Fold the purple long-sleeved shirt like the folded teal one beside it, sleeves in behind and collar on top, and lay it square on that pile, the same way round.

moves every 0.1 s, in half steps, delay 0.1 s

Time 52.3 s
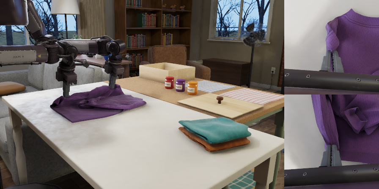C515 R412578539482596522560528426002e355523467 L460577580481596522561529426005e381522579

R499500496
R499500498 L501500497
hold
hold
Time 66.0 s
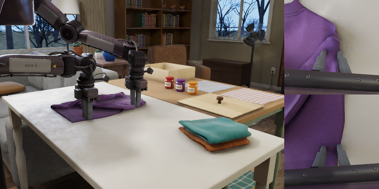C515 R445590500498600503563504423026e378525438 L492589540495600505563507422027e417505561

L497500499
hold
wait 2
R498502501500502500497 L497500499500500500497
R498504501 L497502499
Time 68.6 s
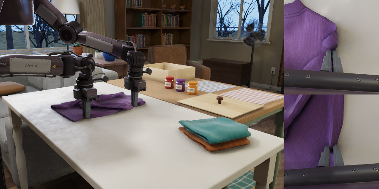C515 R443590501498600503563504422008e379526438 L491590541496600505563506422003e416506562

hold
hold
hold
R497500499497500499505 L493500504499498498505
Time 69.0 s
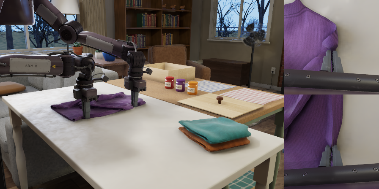C515 R443590502498600503563504422005e379526438 L491590541496600505562507422003e416506562

R497494499 L493494504
R496488501497500499500 L493488504496500498500
R494484502496500498505 L493482504495500496500
R493480504 L491480504495500496500
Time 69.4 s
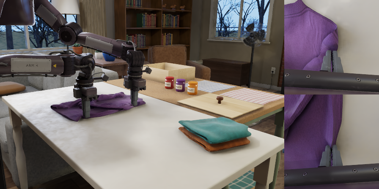C515 R443589502498600501563502422004e381526436 L490588542497600503563504422003e413509564

R494480506498500497500 L493480504495498496500
R493480507496500498500 L493480507495498496500
R493482507495500496500 L493480507494500494500
R492482510495500496500 L491480508491500494505
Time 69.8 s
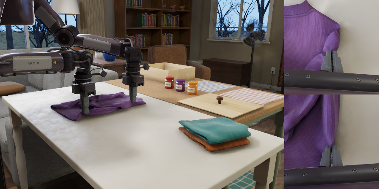C515 R442584503501600499563499423004e386526433 L489584543501600499564499423003e409512565

R491480511495500496500 L491478511491500494500
R487482513494500494500 L487480513491500494500
R487486513494500494500 L486482512493500493500
R487488516494500494500 L487486513490500492500
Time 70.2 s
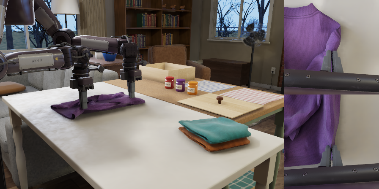C515 R440581505504600495563493423004e391526430 L487580545505600493563492423003e405515566

R485492517492500496500 L486490514490500492500
R485494517492500496500 L485492517490500492500
R485494517494500494500 L485492517489500491500
R484496515494500494500 L485494517489500491500
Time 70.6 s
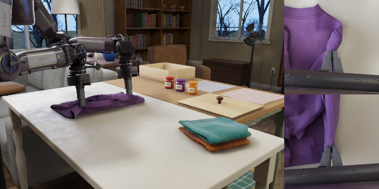C515 R437579509508599489563487423004e400526431 L485578548511598486563482424003e400519568

R484496515491500494500 L484496515490500492500
R485500517492500496500 L484496515490500492500
R485504517494500494500 L484500515490500492500
R485506517494500494500 L484504515490500492500e474506522
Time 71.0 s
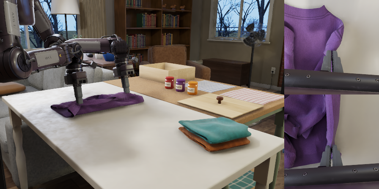C515 R434579512512598484562480424004e407526433 L481577552518596479561472426003e393522570

R486508514494500494500 L487508516490500492500
R487510513495500496500 L487510513491500494500
R489512509495500496500 L488510510493500493500
R492514506 L491512508496500493500
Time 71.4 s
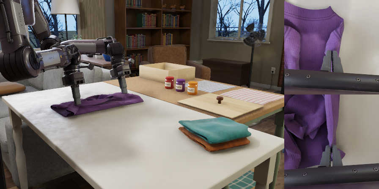C515 R431581516516596479561473426004e413526439 L478579556523593471559463428003e385524575

R493514504498500497500 L493512507495500496500
R493516504498500497500 L493514504495500496500
R496516505498500497500 L495516503497500495500
R497514502 L495514503498500497500
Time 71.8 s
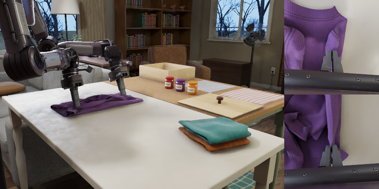C515 R430584517519595477560470426004e414526440 L477582557526591468558458430003e383524576

R497510499499500498500 L494512502
R496506498 L497506499499500498500
R497502499
hold
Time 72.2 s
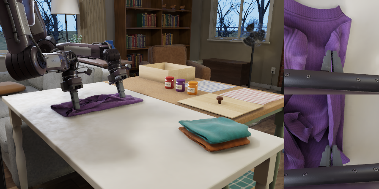C515 R430587518520595476560469426004e414526441 L476585558528590467557456430003e381525577

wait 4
L501498497
hold
hold
hold
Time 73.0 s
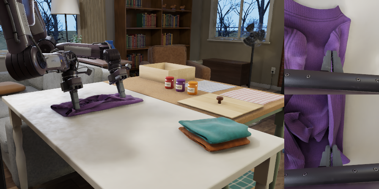C515 R430587518520595476560469426004e414526441 L477585558528590467557456430003e381525576

R503498493497500499500
R505496489496500498500
R508496487496500498500
R508496487496500498500
R509498489495500496500
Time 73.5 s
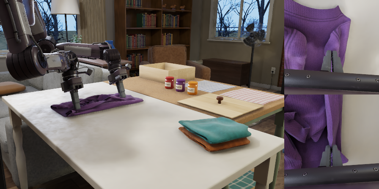C515 R431586516521594474560467427004e415526441 L477584558528590467557456430003e381525576

R508500490494500494500
R506504491494500494500
R502504492
R501502494499500498500
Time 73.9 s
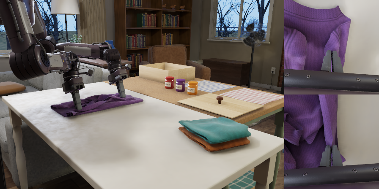C515 R433587514524592470559462429004e418525441 L477584558528590467557456430003e381525576

hold
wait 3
R499500498500500500522 L499498498500500500523
hold
hold
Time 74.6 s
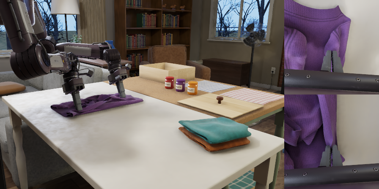C515 R433587514524592469558461429004e418525441 L477584558528590467557456430003e381525576

hold
hold
hold
hold
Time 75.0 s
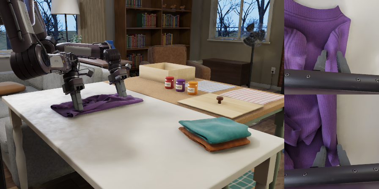C515 R433587514524592469558461429026e418525441 L477584558528590466557456430026e381524576

hold
R497498502 L497498499
R489498509503502501500 L492498506501500502500
R483496518 L487496513502502503500
R479494523505500504500 L485494517503502505500
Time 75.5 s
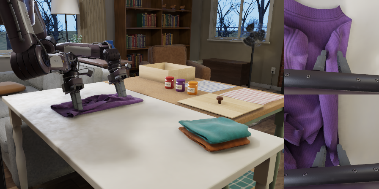C515 R432587515524592470558462428026e418525442 L476584559527590467557457430026e381525577

R479490523508500504500 L485490517506500506500
R482478517512500507500 L489478512510500508500
R486466512514500510500 L493464507514500510500e531490503
R492466506513500513500 L498458501514500510500e540474543
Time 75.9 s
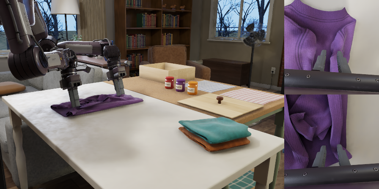C515 R428583520519595476560470426026e415526443 L473581562522593472559464428026e382524578

R493468504512500511500 L502462499513502508500e548450591
R494468506513500508500 L495468503512500511500e553426613
R496470505514500510500 L491474504513500513500e559416597
R496474501514500510500 L489478505513500513500e560416568
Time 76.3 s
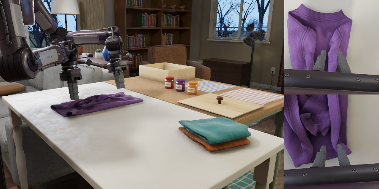C515 R427576522511598486562482423026e409527440 L473573562515597482561477424026e391514594

R496482498509500506500 L490484507509498511500e543440539
R501492497504500502500 Le520474513
hold
hold
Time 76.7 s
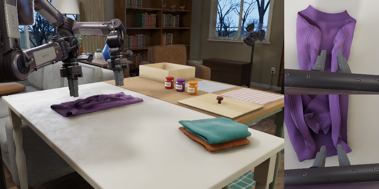C515 R427573521507599492562489422026e403528438 L472571564510599488563484424026e399502604

R497500499
B500498506
B501494519
B502489535
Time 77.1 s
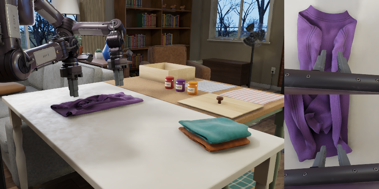C515 R427573522507599492563489423026e404528438 L471571565510599487564484424026e399502603

B503485549
B503483560
B504481566
B504481566
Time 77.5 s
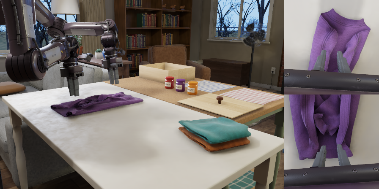C515 R426573526508599493575489434026e415528439 L463571575512599489575484435026e387502602

B504482561
B503485552
B502488540
B501493524
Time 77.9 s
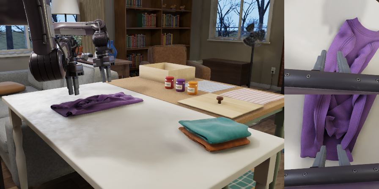C515 R424573530509599495585489449026e430528443 L453571585513599491585484450026e372502598

B500498509
hold
hold
hold
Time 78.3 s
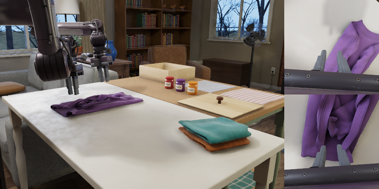C515 R424573531509599495586489451026e433528445 L450571586514599492586484452026e368502597

hold
hold
hold
Re483502499
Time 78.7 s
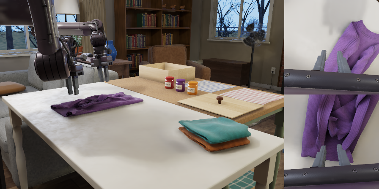C515 R424573531509599495586489451026e433528445 L450571586514599492586484452026e368502597

Re474502498
Re474502498
R502500499
R513500501501502502500e483502504 L504500499500502500500
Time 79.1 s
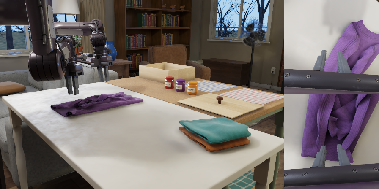C515 R424573531509599495586489451026e429528444 L450571586514599492586484452026e368502597

R526498507501504502500e483502507 L512498499500504500500e516488506
R535498510501506502500 L516498499501506502500e522482507
R545500514502506503500 L517500501501506502500e525484505
R553500515505506504500 L520500501501508502500e526486502
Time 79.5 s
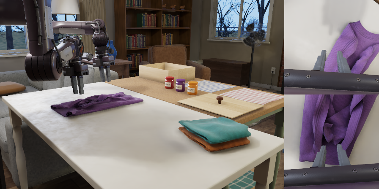C515 R430573533508600495585491448026e426528445 L453571587513599492585485449026e371500597

R559500516504508502500 L521500503503510501500e527484501
R563498519504510502500 L523500502503510501500e531482499
R566500521505510504500 L524502501500510500500e532482498
R570500523503510505500 L523504502500512500500e533484495
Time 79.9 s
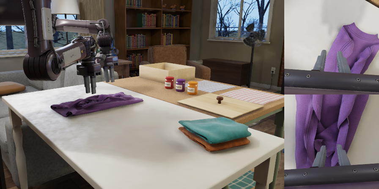C515 R444573537504600498582495442026e423529449 L458571588511599492581486443026e377496598

R573498524503510505500 L523504502501512502500e534482494
R573498524505512504500 L523506502503512501500e539480494
R575500523505512504500 L523506502503512501500e537482490
R573500524505512504500 L521506503501512502500
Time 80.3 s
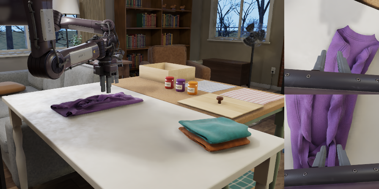C515 R460574543500600500576500436026e423529459 L463573589510599492575487435026e383493597

R573500524506512506500 L520508501501512502500
R570500523505510504500 L517510501503512501500
R566500521505510504500 L516510502503512501500
R564500520505510504500 L513508501501510502500
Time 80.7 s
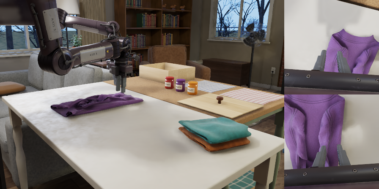C515 R476574548496600504571506430026e426527470 L468575589508599492569489429026e390490594

R561504520505510504500 L512510499500510500500
R554512524504508502500 L510514501
R546520527503506501500 L507516500499504498500
R538526525503506501500 L506518498499504498500
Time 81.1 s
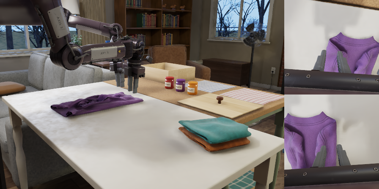C515 R489577554493599507566510425026e433524479 L471579590507599491565489425026e395489591

R532528522503506501500 L503518498500504500500
R525524520503504501500 L502516499
R520516516 L502510499499502498500
R510508508 L499504498
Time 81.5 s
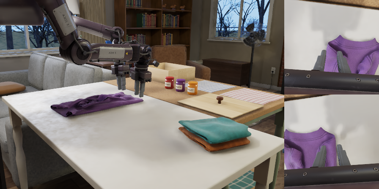C515 R496583559492599509563512423026e440520485 L472583590507599491563488423026e398490588

hold
hold
hold
hold
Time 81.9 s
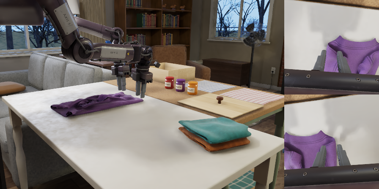C515 R497583560492599509563512423026e441519486 L473583590508599490562488423026e398490587

hold
L496498498
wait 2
L496498498
R498502497 L494502499
R498506497 L494506499
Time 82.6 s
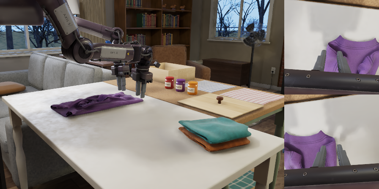C515 R497583560493599509563512423026e441519486 L472583590508599490562488423026e397490588

R499510498 L494510499
R497512499 L496512498
R497514499500502500500 L496514498
R496514498 L496514498
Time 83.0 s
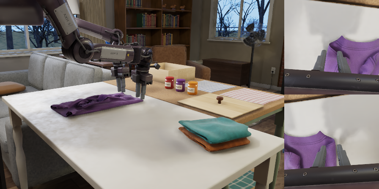C515 R497586560492599509563512423026e441519486 L472586590507599490562488423026e398491587

R498512497 L494514499
R498514497 L494512499
R497512499 L496508498
R497506499 L497506499
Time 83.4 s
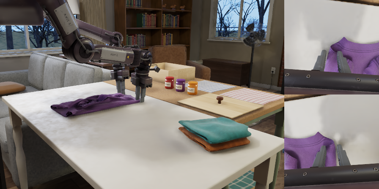C515 R497589560492599509562512423026e442519487 L472589590507599490562488423026e399492585

R497502499501500502500
L496502498
hold
R499502498
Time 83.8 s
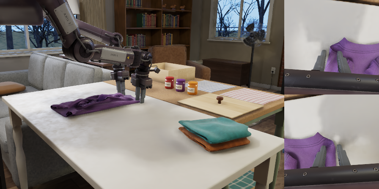C515 R497590560492599510562513423026e442519487 L472590591508599490562488423026e399492584

R499502498500500500497 L496502498500500500497
R499502498500500500496
hold
L496502498500500500497
R497502499500500500497
L494502499501498502497
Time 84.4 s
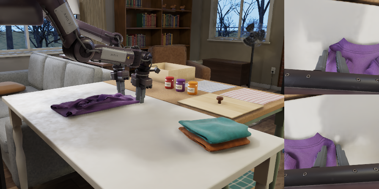C515 R497590560492599510562513423020e442518487 L472590590508599490562488423020e399492584

R498504497500500500497
L496502501500500500497
R498504497500500500497
R498506497 L494502502503500501497
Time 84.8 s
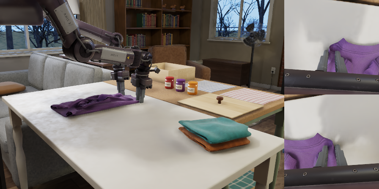C515 R497590560492599510562513423017e442518487 L472590590508599490563487423015e399492584

R498506497500500500497 L494504502
L493504500501500502497
R499506496499500498497
L494504502501500502497
